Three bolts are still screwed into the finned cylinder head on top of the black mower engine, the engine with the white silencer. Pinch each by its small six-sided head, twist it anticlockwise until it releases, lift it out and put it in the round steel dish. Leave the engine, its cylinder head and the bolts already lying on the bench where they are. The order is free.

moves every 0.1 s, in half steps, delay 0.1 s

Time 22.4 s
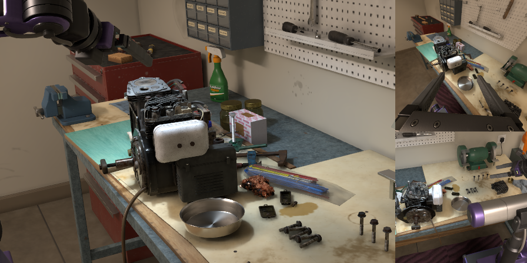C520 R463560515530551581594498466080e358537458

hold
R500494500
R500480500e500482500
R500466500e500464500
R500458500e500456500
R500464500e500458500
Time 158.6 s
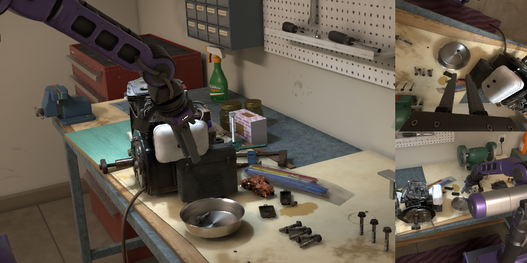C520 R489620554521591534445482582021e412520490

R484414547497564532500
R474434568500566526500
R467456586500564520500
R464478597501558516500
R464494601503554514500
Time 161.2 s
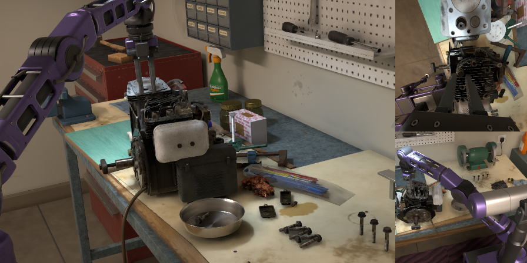C520 R460605632503600506600496509021e424564551

R498518502
R498512500
R500512500
R500512500
R500506500
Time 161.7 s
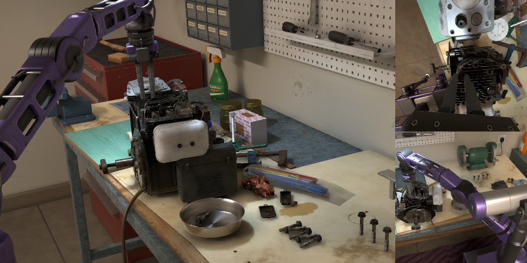C520 R460609632502600505600497508015e423564551

hold
hold
R500502502
R500500502498500500485
R500498502
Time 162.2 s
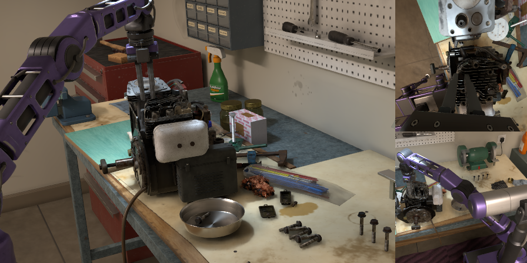C520 R460609632502600505600497508015e423564551

hold
hold
R500500500502498500500
R500500500500488500500
R500500500500470498500
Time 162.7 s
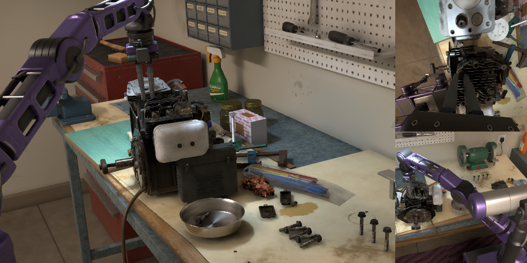C520 R460608632502600505599497510012e423564551

R500500500500434498500
R500500500498400496500
R502500500499384494500
R502500500499382494500
R502500500499382494500
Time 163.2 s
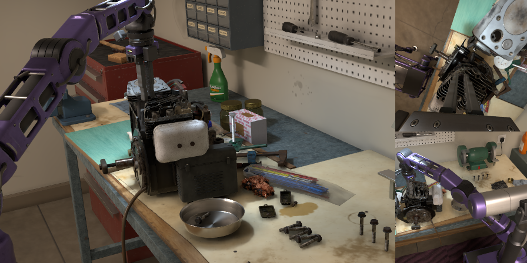C520 R460608632502600505563495577012e425565551

R502500500499382494500
R502500500500382494500
R502500500500382494500
R502500500499382494500
R502500500499382494500
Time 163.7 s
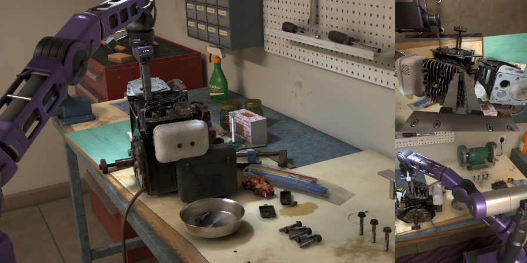C520 R460608632502600505460496592012e426564550

R502500500499382494500
R502500500499382494500
R502500500499382494500
R502500500500382494500
R502500500500382494500
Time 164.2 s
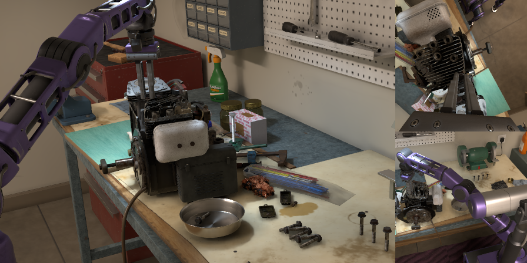C520 R460608632501600505400501506012e427565550

R502500500499382492500
R500500500499382492500
R500500500499380494500
R500500500499380494500
R500500500499382494500
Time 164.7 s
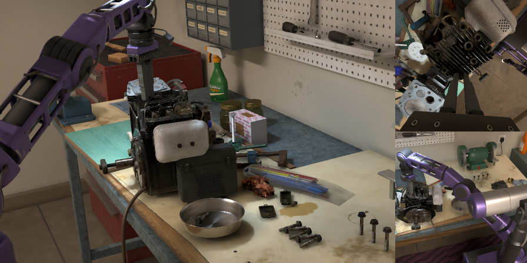C520 R460608632502600505450505414012e429565549

R500500500499382494500
R500500500499386494500
R500498500500398496500
R500498500500418496500
R500498500500454498500
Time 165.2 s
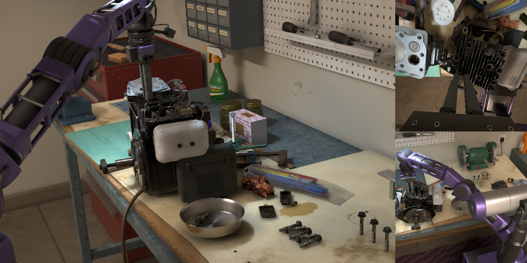C520 R460608633502600505547504412012e430566549

hold
R500498500500498500500
hold
R500498500500506500510
R500498500502532500509
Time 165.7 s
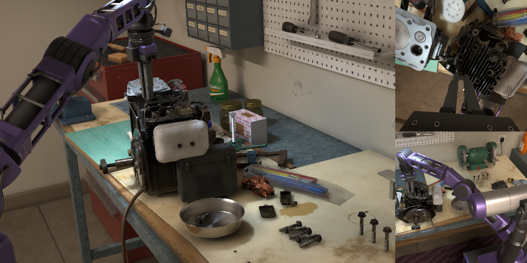C520 R460608633502600505557503418012e430566549

R500500500502562502500
R500500500502590504500
R500502502501608506500
R500500500501616506500
R500500500501618506500
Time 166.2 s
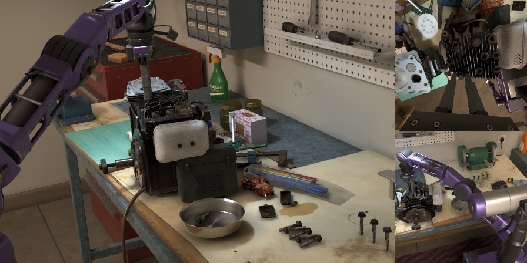C520 R460608633502600506487506401021e429565549

R498500500501618506500
R500500498501618506500
R500500500501618506500
R500500500501618506500
R500500500501618506500
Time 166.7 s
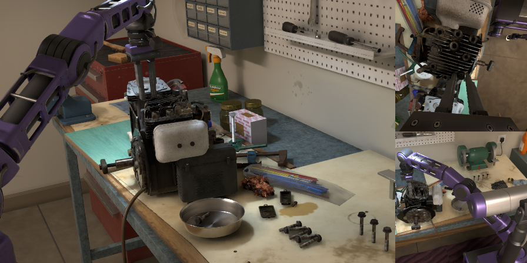C520 R460608633502600506406504466021e428564549

R500500500501618506500
R500500500501618506500
R500500500501618506500
R500500500501618506500
R500502500501618506500
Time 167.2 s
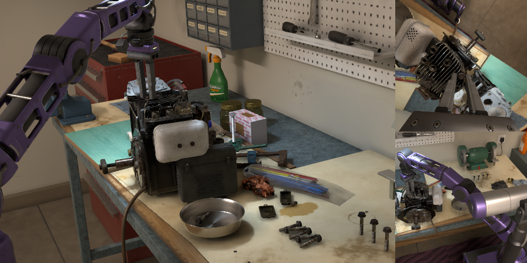C520 R460608632502600506427498568021e426563550

R500500500501618506500
R500500500501618506500
R500500500501618506500
R500500500501618506500
R500500500501618506500
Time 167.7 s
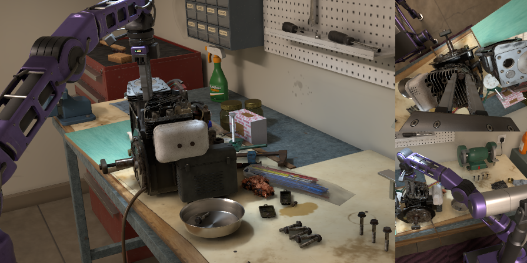C520 R460608632502600506527494596021e424564550

R500502500501618506500
R500500500501618506500
R498500500502612504500
R500500500502582504500
R500498500502546502479
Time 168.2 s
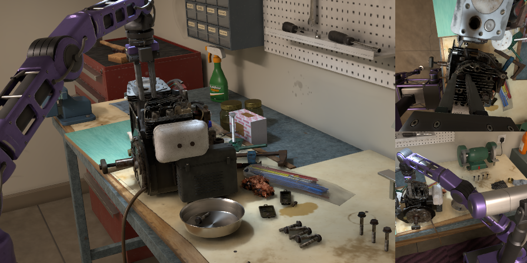C520 R460608632502600505597496524021e423564551

R502500500500508500500
R500500502500476498500
R500500500498434496500e510502497
R500500500499400494500
R500502500499386494500
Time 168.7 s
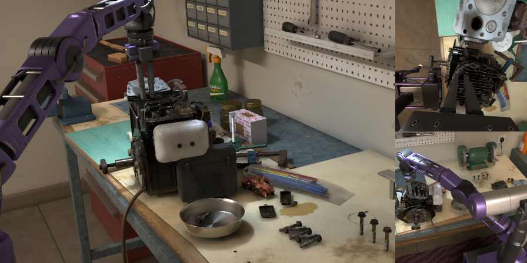C520 R460608632502600505590495544012e423564551

R500502502499382494500
R500502502499382494500
R500502500499382494500
R500502500499382494500
R500502500497382494500
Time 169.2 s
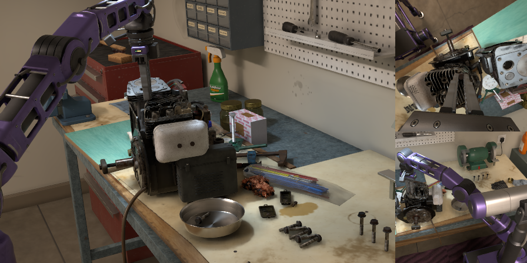C520 R460608632502600506502494600012e425563550

R500502500497382494500
R500502500499382494500
R500502500499382494500
R500502500497382494500
R500502500497382494500
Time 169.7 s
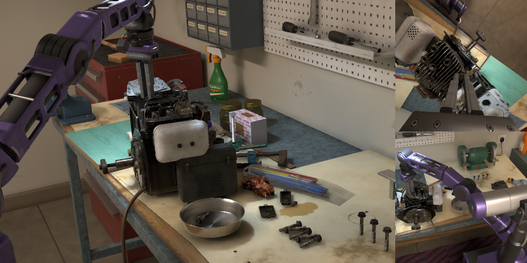C520 R460608632503600506412499547012e427563549

R500502500499382494500
R502500500499382494500
R502500500497382494500
R502500500499384494500
R502500500499382492500
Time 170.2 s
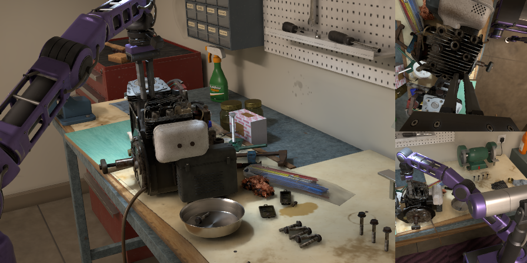C520 R460608633502600505418504443012e428565550

R502500500499382492500
R502500500499382494500
R502500500500382494500
R502500500500386494500
R502500500499400494500
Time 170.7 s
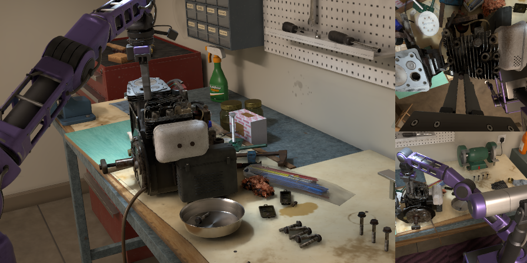C520 R460608632502600506513505401012e430566549

R502498500499420494500
R502498500500454496500
hold
R502498500500498500500
hold
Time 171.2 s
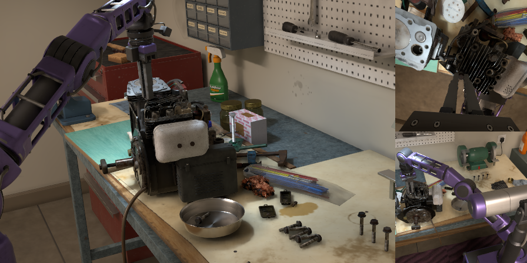C520 R460608632502600505558503418012e430566549

hold
R502498500502532500510
R502498500502566502509
R502500500502594504500
R498502502501610506500
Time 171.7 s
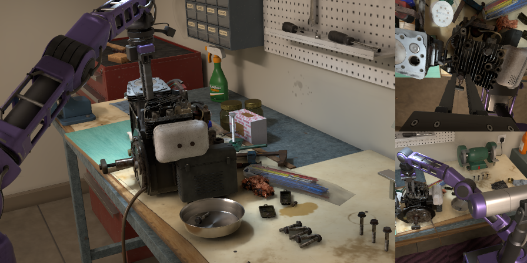C520 R460608632503600506530504405021e430565549

R498500500503616506500
R498498500503618506500
R500498500501618506500
R500502502501618506500
R500502500501618506500
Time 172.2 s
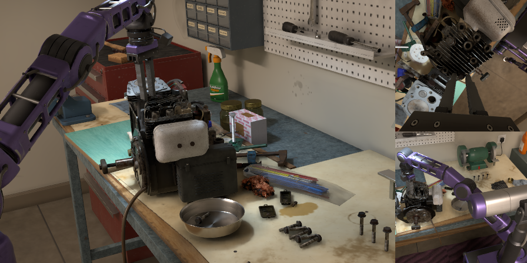C520 R460608633503600506430506429021e428564549

R500498498501618506500
R500500500501618506500
R498500500501618506500
R498500500501618506500
R500500500503618506500
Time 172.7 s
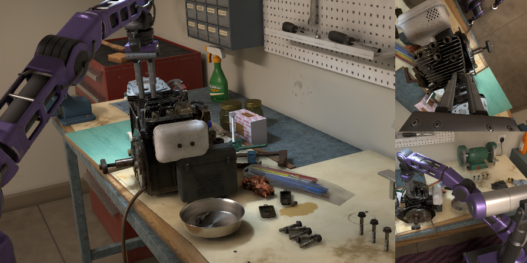C520 R460608632503600506405501531021e427564549

R500502500503618506500
R500500500501618506500
R500500502501618506500
R502500500501618506500
R500498498503618506500
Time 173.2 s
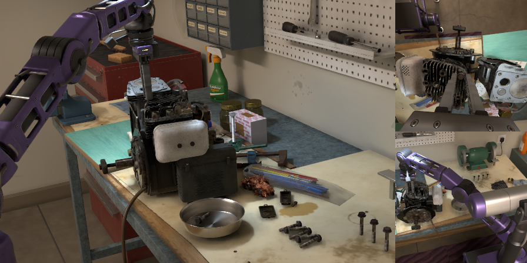C520 R460608633503600506484495599021e425564550

R500502500503618506500
R500500500501618506500
R500500500501618506500
R500500502503618506500
R498498500503612506500
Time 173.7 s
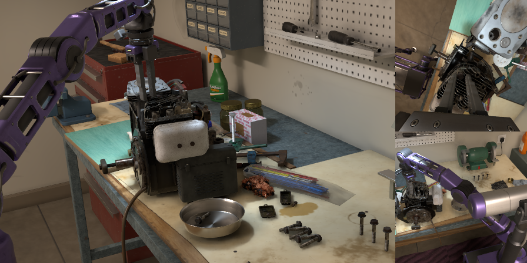C520 R460608632503600506581494559021e424564551

R500500500502582504500
R500500500500546502479
R500500500500510500500
R500502500500476500500
R500502500498434498500
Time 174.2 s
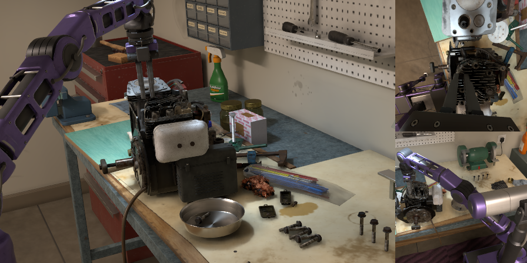C520 R460608632503600506599496516012e423563551

R500502500499400494500
R500502500499384494500
R500502500499382494500
R500502500497382494500
R500502500499382494500
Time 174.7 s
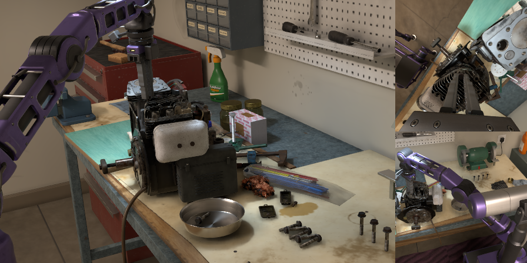C520 R460608632502600506545493589012e424563550

R500502500499382494500
R500502500499382494500
R500502500497382492500
R500502500499382492500
R500502500499382494500
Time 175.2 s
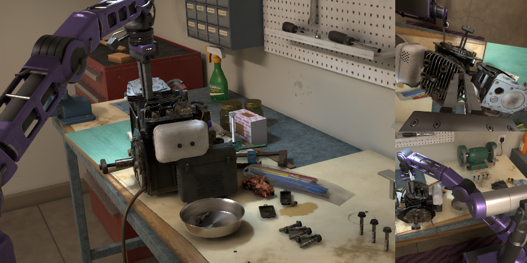C520 R460608632503600506441497580012e425563550

R500502500497382494500
R500502500497382494500
R500502500499382494500
R500502500499382494500
R500502500499382492500
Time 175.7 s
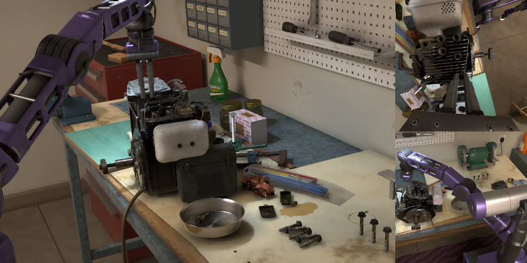C520 R460608632502600506401503484012e427564549

R500502500499382492500
R500502500499382492500
R500502500497382492500
R500502500497382492500
R500502500499382494500
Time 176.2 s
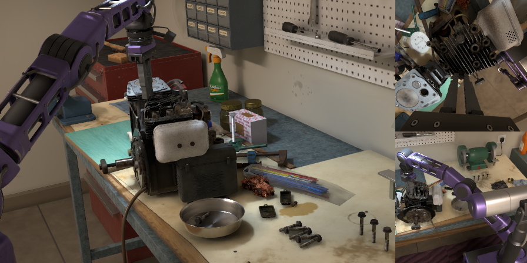C520 R460608632503600506470506405012e429564549

R500500500499384494500
R500500500499400494500
R500500500498420496500
R500500500500454498500
R500500500500484500500
